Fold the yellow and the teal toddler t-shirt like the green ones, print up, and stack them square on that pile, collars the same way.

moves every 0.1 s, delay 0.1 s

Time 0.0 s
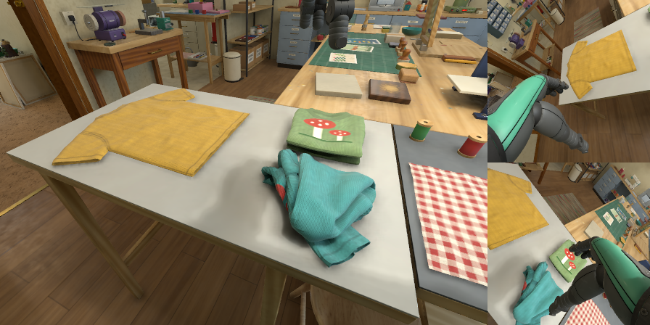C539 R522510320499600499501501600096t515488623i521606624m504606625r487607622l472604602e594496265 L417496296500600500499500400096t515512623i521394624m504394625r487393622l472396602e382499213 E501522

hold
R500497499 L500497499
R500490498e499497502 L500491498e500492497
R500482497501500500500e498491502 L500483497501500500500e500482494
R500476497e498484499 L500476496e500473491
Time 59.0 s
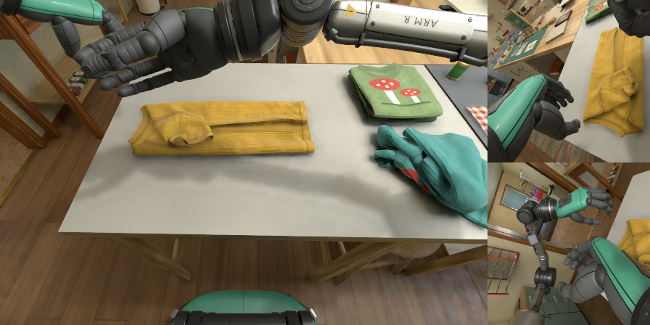C556 R461532305420493440443543571032t515523624i521570625m504570625r488571622l472573609e594531289 L439561343507600505424508436033t515477624i521429626m504430625r487429621l473427609e389559262 E500546

R472490534437521515500e477501512
R476505540436523512500e476500511
R480524543434525509500e476501510
R485539541434527507500
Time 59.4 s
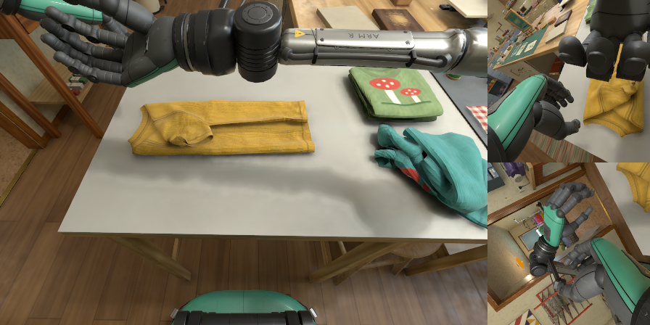C556 R450529322416445497447579530032t515523624i521570625m504570625r488571622l472573609e585531294 L439561343507600505424508436033t515477624i521429626m504430625r487429621l473427609e389559262 E500546

R492556536435530505500
R499571527436532501500e473500508
R508576517440534499500e475497507
R519564513447533498500e482492504 L500499500
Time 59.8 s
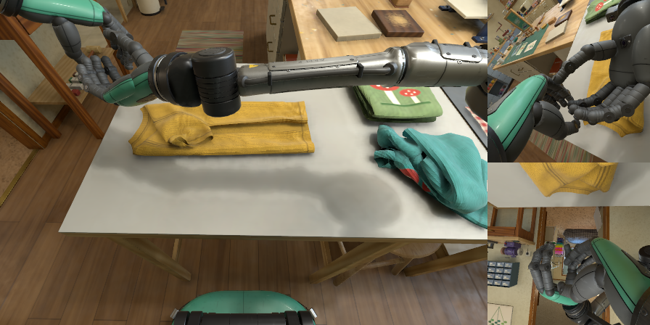C556 R448554339436474572443579478032t515523624i521570625m504570625r488571622l472573609e574532298 L439561343507600505424508436033t515477624i521429626m504430625r487429621l473427609e389559262 E500546

R528542514454531499500e493486501
R533520515460529502500e500481499
R532510511463528503500e502481499
R530505506465527504500e504481498
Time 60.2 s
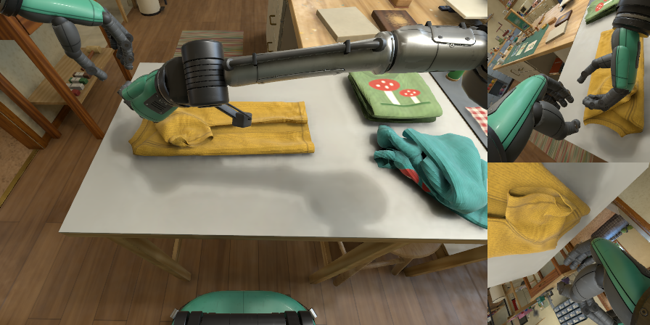C556 R461572345473528592429558461032t515523624i521570625m504570625r488571622l472573609e570528299 L439561343507600505424508436033t515477624i521429626m504430625r487429621l473427609e389559263 E500546

R526502499466526504500e505481497
R523498493468525505500e504482497
R520496488469523504500e504485497
R516493485471521504500e503486497
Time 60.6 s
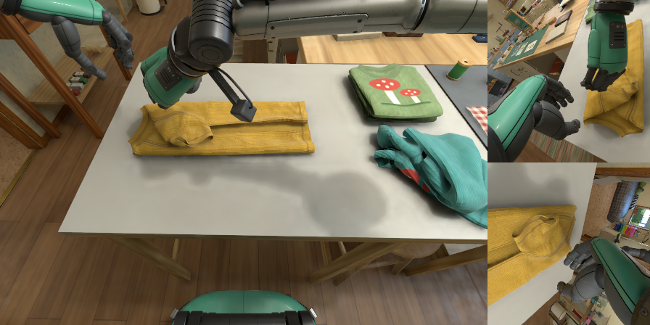C556 R472574343500567574412536468032t515523624i521570625m504570625r488571622l472573609e572520297 L439560343507600505424508436033t515477624i521429626m504430625r487429621l473427609e389558262 E500546

R513489484473519504500e503484496
R510488483474518504500e504487496
R507486482476516504500e503490497
R505485482478514503500e502490497
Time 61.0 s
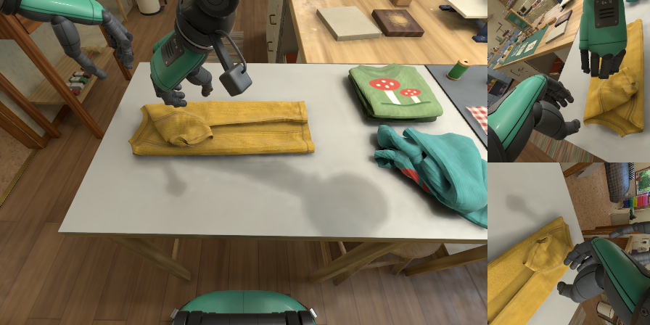C556 R478571335511590542404520482032t515523624i521570625m504570625r488571622l472573609e574515296 L439561343507600505424508436033t515477624i521429626m504430625r487429621l473427609e389559262 E500546

R504484483481512503500e501489497
R502484485483511503500e501490497
R502486485485509502500e503493497
R501487487487507502500e502494498
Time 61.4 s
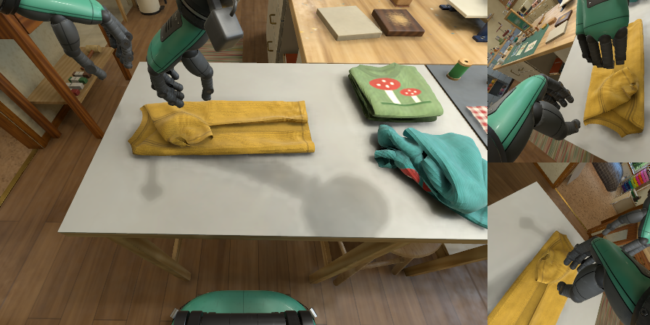C556 R479565327512598515401513494032t515523624i521570625m504570625r488571622l472573609e575510294 L439560343507600505424508436033t515477624i521429626m504430625r487429621l473427609e389559262 E500546

R501489491490505501500
R500492494493504501500
R500494496495502501500
R500497497
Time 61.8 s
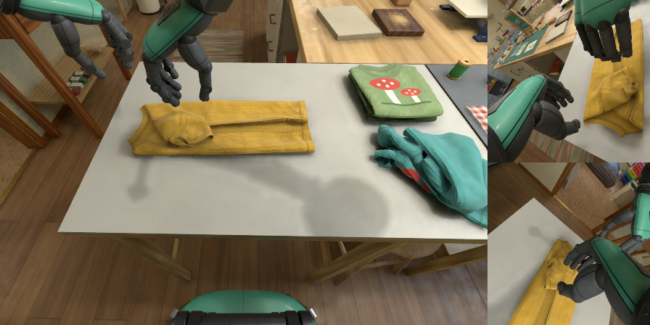C556 R479560323510599502401510499032t515523624i521570625m504570625r488571622l472573609e575509294 L439560343507600505424508436033t515477624i521429626m504430625r487429621l473427609e389559262 E500546

hold
hold
hold
R495500500t500495500i500505500m500505500r500505500l500505500 L499500502500503500500t500505500i500495500m500495500r500494500l500494500
R489500499 L498500504500506500500
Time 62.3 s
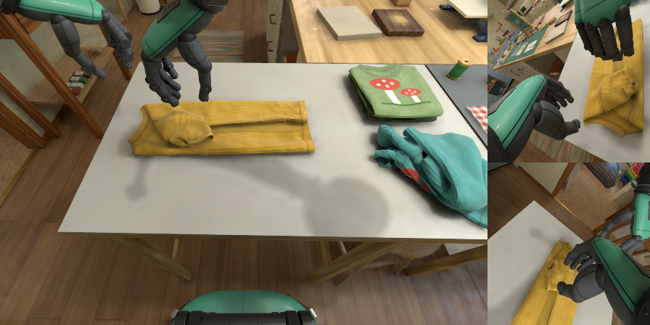C556 R479560322510599500401510499032t515523624i521571626m504570625r488571622l472573609e575509294 L439560343507600505424508436033t515477624i521429626m504429625r487429621l473427609e389559262 E500546

R481501499t500495500m500505500e483496503 L498501507501509499500
R476503499r500502500 L498502508501512499500
R473505499 L498504509501514499500
R472508499500501500500 L498506509501516499500
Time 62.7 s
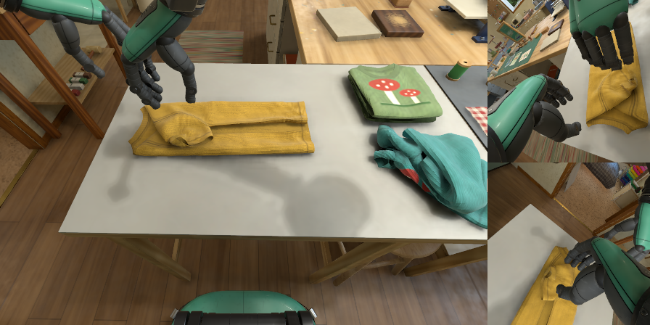C556 R471561322511599500401511499042t515518624i521575626m504576625r488576622l472578609e569508295 L439561346509600505415510448042t515482624i521425626m504425625r487424621l473422609e391559266 E500546

R472510500 L499507509501516499500
R473512499 L500509508501517499500
R475513499e476504502 L500511506500517499500
R476514499 L501512505500516499500
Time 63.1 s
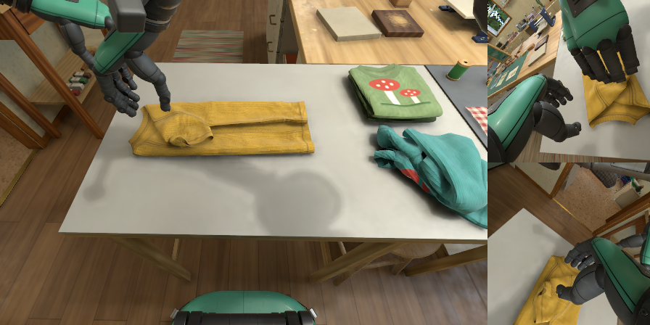C556 R461565322511599500401511500043t515518624i521575626m504576625r488576622l472578609e558511297 L438564349511599504407512466042t515482624i521424626m504425625r487423621l473422609e395559271 E500546

R477514499 L502513504501516499500
R479516499 L502513504501515499500
R481519499 L503519502501511499500
R482523500e483521502 L504523501500507500500
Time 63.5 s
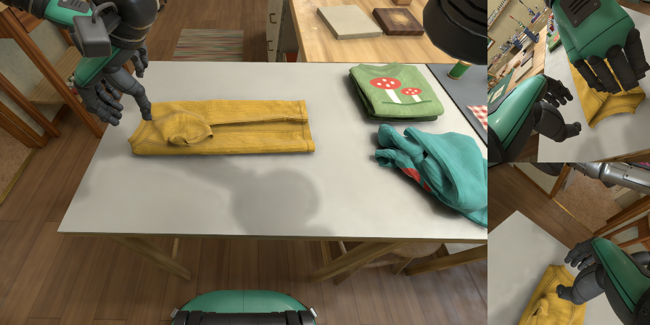C556 R451571322511599500401511500043t515518624i521575626m504576625r488576622l472578609e549513297 L439570350514599501401514491042t515482624i521424626m504425625r487423621l473422609e400558276 E500546

R484524500e485528503 L505528500500505500500
R487525500e489527502 L505527500500505500500
R491521500e492522501 L504525499
R494515500e495515500 L503517499500502500500
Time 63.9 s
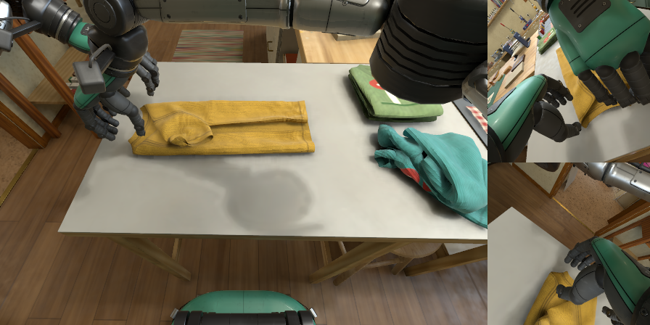C556 R445582322511599500401511500043t515518624i521575626m504576625r488576622l472578609e543523298 L441581350514599500401514498042t515482624i521424626m504425625r487423621l473422609e402562276 E500546

R497508499 L502509499
hold
hold
hold
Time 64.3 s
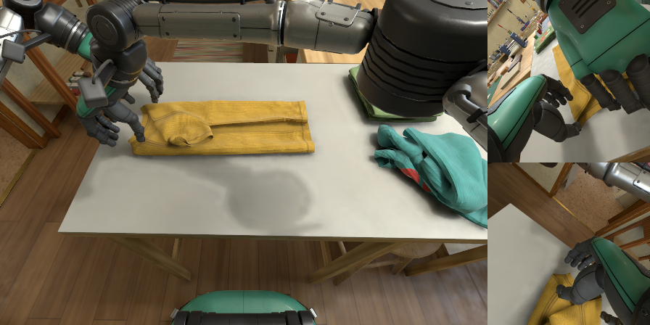C556 R444585322511599500401511500043t515518624i521575626m504576625r488576622l472578609e541527298 L442585350514599500401514499042t515482624i521424626m504425625r487423621l473422609e403563276 E500546

hold
R500499500
hold
R500498500
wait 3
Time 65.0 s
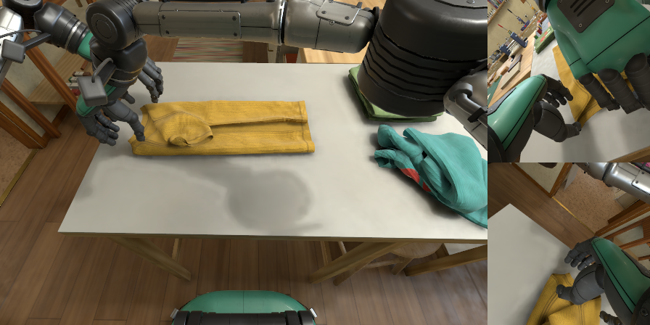C556 R444585322511599500401511500043t515518624i521575626m504576625r488576622l472578609e541527298 L442585350514599500401514499042t515482624i521424626m504425625r487423621l473422609e403563275 E500546

R501501500 L499501500
R503503500e503507501 L499503499
R505505500e506511501 L498505499
R505507500e506511501 L499506498
R503508501e505510500 L499508499
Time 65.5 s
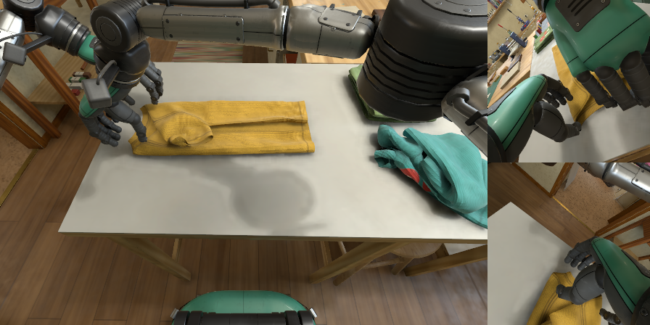C556 R445586322511599500401511500043t515518624i521575626m504576625r488576622l472578609e542529298 L441586350514599500401514499042t515482624i521424626m504425625r487423621l473422609e403564275 E500546

R502510500e501512501 L499510499
R501509501e501511500 L499509500
R500509500e499511500 L500508500
R500506500 L501506500
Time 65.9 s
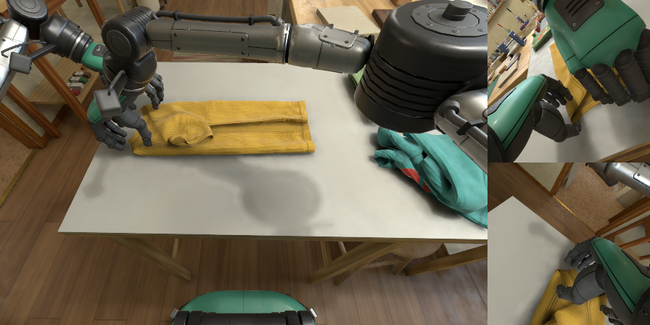C556 R446590322511599500401511500043t515518624i521575626m504576625r488576622l472578609e543533298 L441590350514599500401514499042t515482624i521424626m504425625r487423621l473422609e402565274 E500546

R500505499 L501505499
hold
hold
L500502500
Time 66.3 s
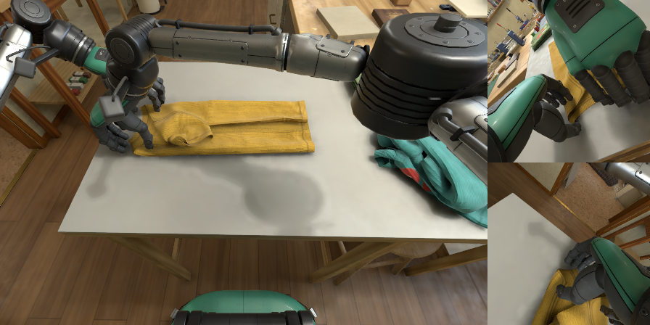C556 R445592322511599500401511500043t515518624i521575625m504576625r488576622l472578609e543535299 L441591350514599500401514499043t514482624i521424626m504425625r487423621l473422609e402566274 E500546

Ri500501500
Rt500503500i500497500m500497500r500497500l500497500 Lt501496500i500503500m500502500r500502500l500503500
R501501500t500505500i500495500m500495500r500495500l500495500 L501502500t501494500i500506500m500504500r500505500l500505500
R503501500m500495500r500495500l500495500 L502502500l500505500
R504501500t500504500i500495500m500495500r500495500l500495500 L503502500500500499500i500506500m500504500r500505500l500505500
R504501500500500499500t500504500i500495500m500495500r500495500l500495500 L504502500500500498500t500496500i500506500m500504500r500504500l500505500
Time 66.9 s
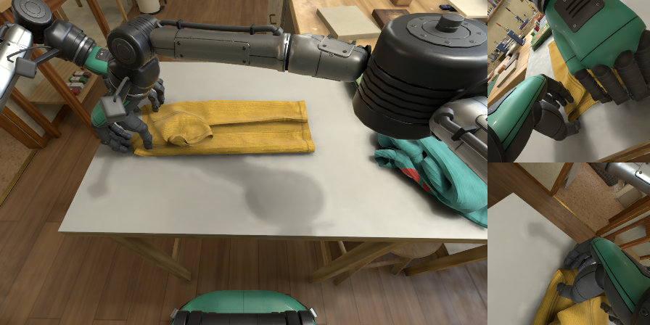C556 R446592322511599500401511500034t515522624i521571625m504571625r488572622l472573609e544535299 L441591350514599500401514499034t515478624i521430626m504428625r487428621l473426609e403566274 E500546

R503501500t500504500i500495500m500495500r500495500l500495500 L504502500t500496500i500506500m500504500r500504500l500505500
R503501500t500504500i500495500m500495500r500495500l500495500 L504502500t500496500i500506500m500504500r500504500l500505500
R503501501500499499500t500504500i500495500m500495500r500495500l500495500 L504502500500500499500t500495500i500506500m500504500r500504500l500505500
R504501501t500504500i500495500m500495500r500495500l500495500 L504502500500500498500t500495500i500506500m500504500r500504500l500505500
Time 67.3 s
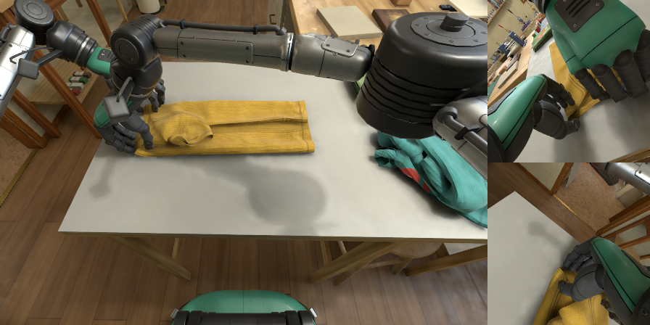C556 R447592322511599500401511500025t515526624i521566626m504565626r488566622l472567609e545535299 L442591350515599500401515499026t515475624i521437626m504433625r487433621l472432609e403566274 E500546

R504501500500500499500t500504500i500494500m500494500r500495500l500495500 L503502500t500495500i500506500m500504501r500504500l500505500
R503501500t500504500i500494500m500494500r500494500l500495500 L503502500t500495500i500507500m500504501r500504500l500505500
R503501501500500498500t500504500i500494500m500494500r500494500l500495500 L504502500499501499500t500495500i500507499m500505500r500504500l500505500
R503501501t500505500i500494500m500494500r500494500l500495500 L504502499499501498500t500495500i500507500m500506500r500504500l500505500
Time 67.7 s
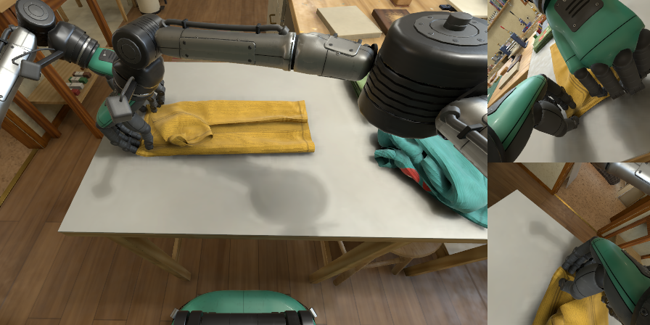C556 R448592322512599500401512500014t515530624i521560626m504559626r488559622l472561609e545535299 L443592350517599500401517499015t515470625i521444626m504437626r487438621l472439609e403566274 E500546

R503501500t500505500i500494500m500494500r500494500l500495500 L504502500500500498500t500495500i500507499m500506500r500504500l500505500
R504501500t500505500i500494500m500493499r500494500l500495500 L504502500t500494500i500506499m500506500r500504500l500505500
Rt500506500i500493499m500493499r500494500l500495500 L503502500500500499500t500494499i500505498m500506499r500504500l500505500
Rt501506500i500493499m500493499r500494499l501494500 Lt500493499m500506499r500505500l501505500
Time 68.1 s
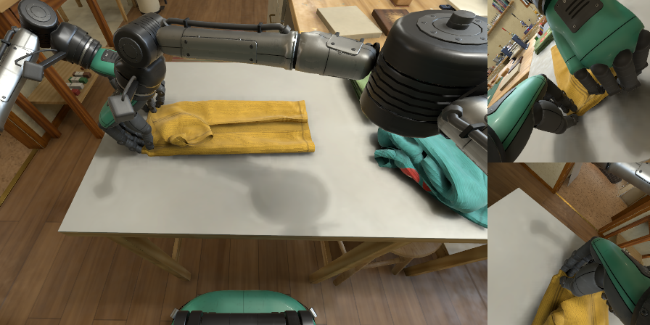C556 R450592322513599500401513500003t514535625i521553626m504553626r488552622l472555609e546535299 L445592350519598500402519500004t515466625i521450626m504444626r487442621l472445609e404567274 E500546

Rt501507499i500494498l501495500 Lt500492499i500503499m500506499r500505500l501505500
Rt501505499i500498499m500498499 Lt500498499m500506500r500505500
Rt502522492i499490496m501493496r500499500 Lm501506499r500505500l500503500
Rt505537483i498483492m501489494 Lt502481493i499509496m501506497r500506500
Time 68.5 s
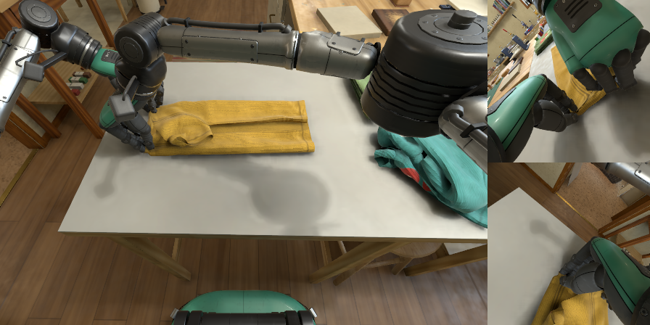C556 R450592322514599500401514500000t514535626i521548625m504550626r487547621l473549609e546535299 L445592350519598500402519500001t515465625i522450625m503449626r487448621l473450609e404567274 E500546

Rt507547473i497477487m501486492 Lt504465485i498516493m501509495r500504500
Ri497477488 Lt506454475i497522488m501512492
hold
Li498525487
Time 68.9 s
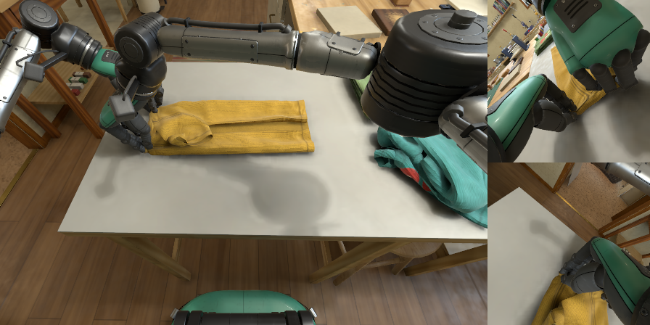C556 R450592322514599500401514500000t514538625i521548625m505550626r487547622l473549609e546535299 L445592350519598500402519500000t515462624i521449626m505450626r487453622l472451609e404567274 E500546

Rm501485492
hold
Rm501485492
Rt508544474i497476487
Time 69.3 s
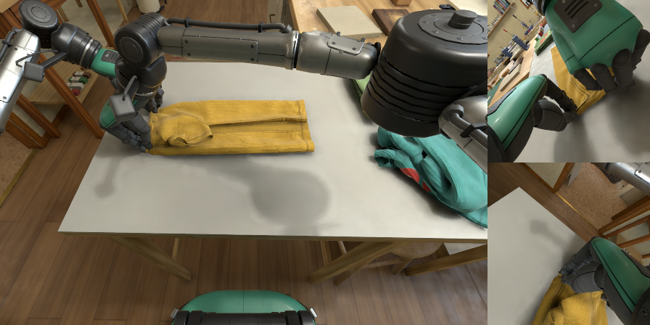C556 R450592322514599500401514500000t513539625i521548625m503549626r487547622l473549609e546535299 L445592350519598500402519500000t515461624i521449626m507449626r487453622l472451609e404567274 E500546

hold
R500500500 L500501500
R500497500500500501500 L500497500500500501500
R500494500500500502500 L501493500500500503500
R501489499500500503500 L502487500500500504500
R502485499500500505500 L504482499500500505500
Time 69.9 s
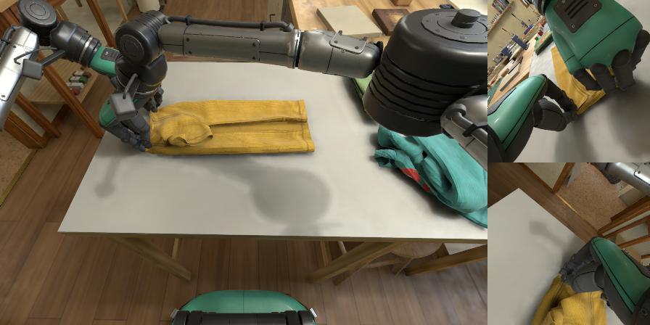C556 R450591322513599500401513499000t514539625i521548625m503549626r487547622l473549609e547535299 L445590350518598500402518500000t515461624i521449626m507449626r487453622l472451609e404567274 E500546

R504481500500500505500 L507478499500500505500
R506480500500500505500 L509477499500500506500e500487508
R510480500500500505500 L512477499500500506500
R512480500500500506500 L513478500500500506500
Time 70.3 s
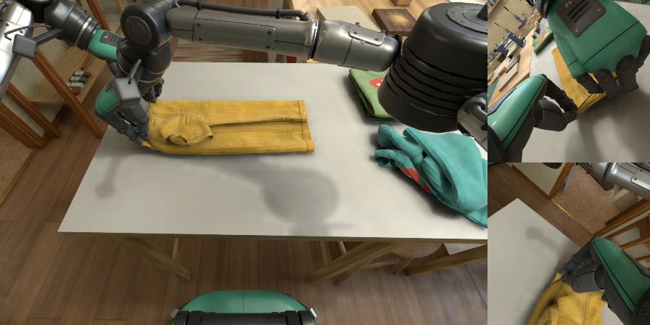C556 R451584322506600500400506499000t514540625i521548625m503549626r487547622l473549609e552533300 L447582350511599500401511500000t515461624i521449626m507449626r487453622l472451609e404563277 E500546

R514481500499500506500e522495500 L516479500500500506500
R515482500499500505500 L516480500500500506500
R516483500500500506500 L517482499500500507500
R516484499500500506500 L517484499500500507500
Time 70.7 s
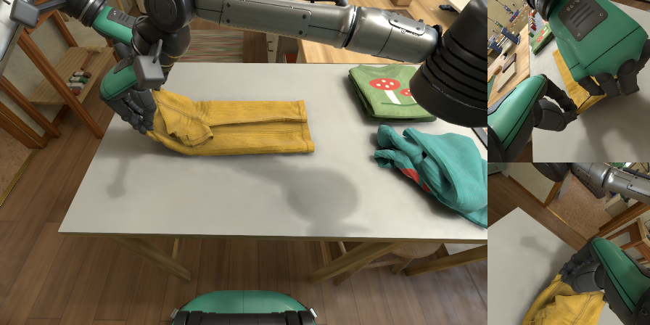C556 R456576322498600500400498499000t514539625i521548625m503549626r487547622l473549609e560532300 L453574350502600500400502500000t515461624i521448626m507449626r487453622l472451609e406558281 E500546

R517485500499500506500 L518484499500500507500
R517486500499500507500 L520484500501500507500
R519487500500500507500 L521485500501500507500
R520488499500500507500 L521486499500500507500
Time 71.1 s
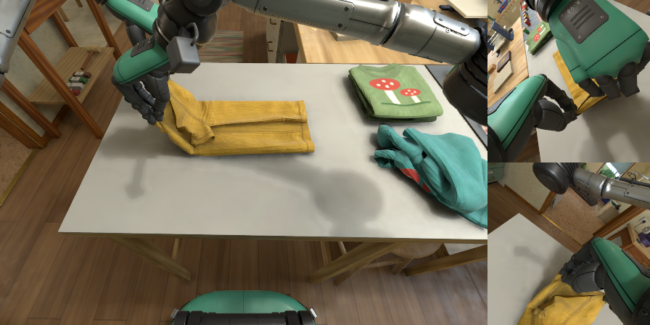C556 R463570322489599500401489499000t514539625i521548625m503549626r487547622l473549609e570533298 L460568350492600500400492500000t515461624i521448626m507449626r487453622l472451609e411554286 E500546

R519489500500500506500 L521488499500500507500
R517491500499500505500 L519490500500500506500e511485509
R514493500499500504500 L515493500500500505500e506485507
R510495500500500503500 L510495500500500503500e503488505
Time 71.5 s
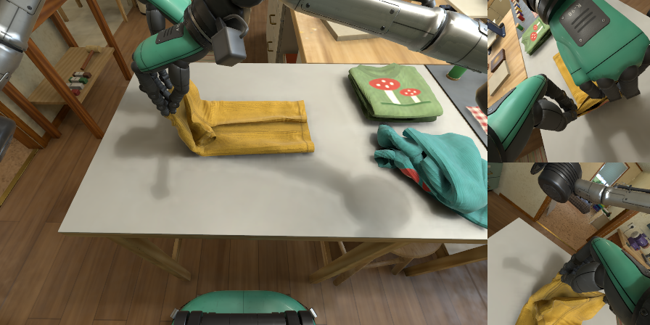C556 R470566322480598500402480499000t514539625i521548625m503549626r487547622l473549609e580535296 L468563350482598500402482500000t515461624i521448626m507449626r487453622l472451609e416549291 E500546

R505498499 L505498499
hold
hold
hold
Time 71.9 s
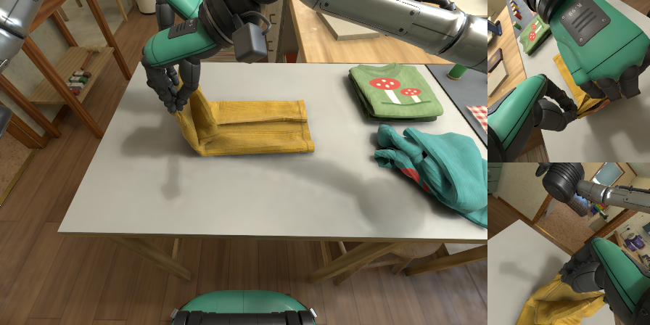C556 R472564322477597500403477499000t514539625i521547625m503549626r487547622l473549609e583536294 L471561350479598500402479500000t515461624i521448626m507449626r487453622l472451609e417546292 E500546

hold
hold
R502498500 L502499500500500501500
R503497500500500502500 L504497500500500502500
R506495500500500503500 L506495500500500503500
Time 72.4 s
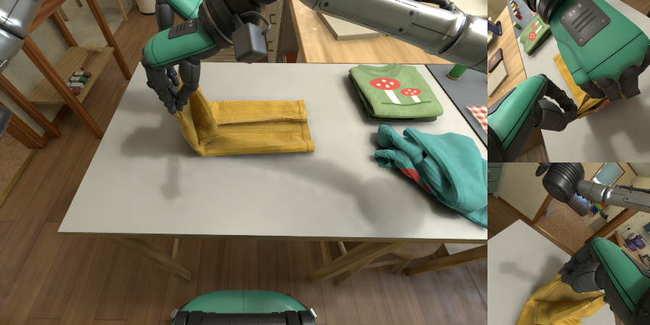C556 R473564322478597500403478499000t514539625i521547625m503549626r487547622l473549609e583536294 L471561350479598500402479500000t515461624i521448626m507449626r487453622l472451609e418546292 E500546

R508495500499500503500 L508494499500500503500
R508494500499500503500 L509494499500500503500
R507495500500500503500 L509494500501500503500
R506495500500500503500 L507495500501500503500
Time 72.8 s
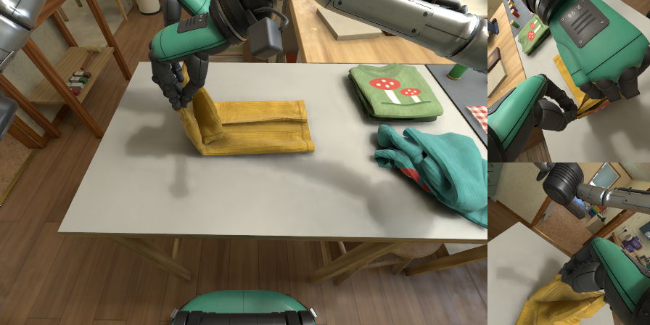C556 R475562322474596499404474500000t514539625i521547625m503549626r487547622l473549609e586537293 L474559350475597500403475500000t515461624i521448626m507449626r487453622l472451609e420544293 E500546

R505497499500500502500e506498497 L505496499500500502500e502492502
hold
L500499500
hold
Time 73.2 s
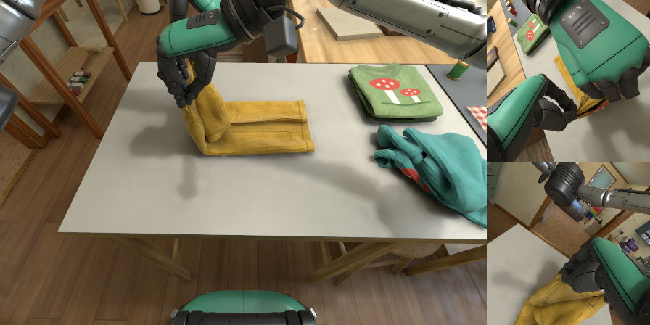C556 R477561322471596500404471500000t514539625i521547625m503549626r487547622l473549609e589537292 L475558350472596500404472500000t515461624i521448626m507449626r487453622l472451609e422541294 E500546

hold
R500499500
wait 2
B500498500
B500489500
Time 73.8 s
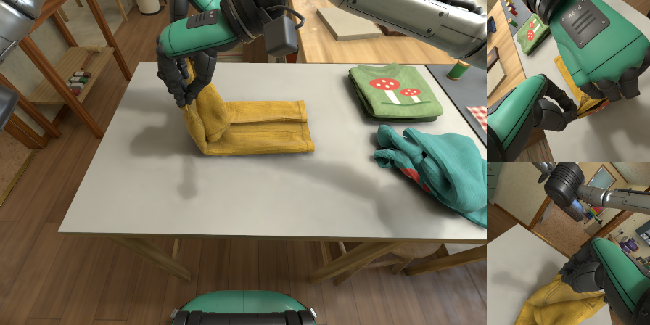C556 R477561322471596500404471500000t514539625i521547625m503549626r487547622l473549609e589537292 L476558350473596500404473500000t515461624i521448626m507449626r487453622l472451609e422541294 E500546

B500475500
L504499500500500501500 B500460500
B500450500
B500448499
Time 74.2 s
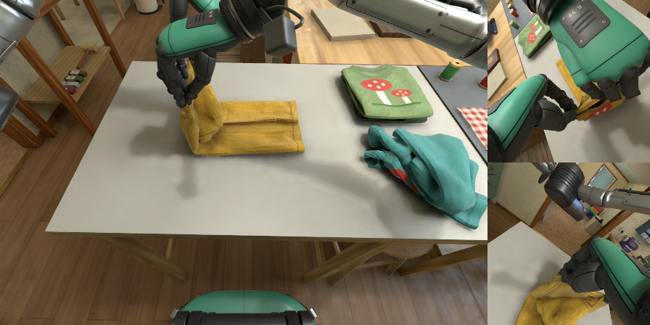C556 R477561322472596500404472500000t514539625i521547625m503549626r487547622l473549609e590537292 L476558350473596500404473500000t515461624i521448626m507449626r487453622l472451609e423541294 E500546

B500453499
B500465500
B500481501
hold
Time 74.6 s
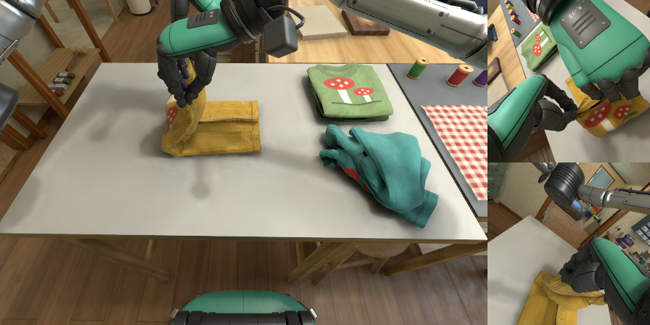C556 R477561322470595500405470500000t514539625i521547625m503549626r487547622l473549609e587537292 L475557350472596500404472500000t515461624i521448626m507449626r487453622l472451609e421541295 E500546

hold
hold
hold
hold
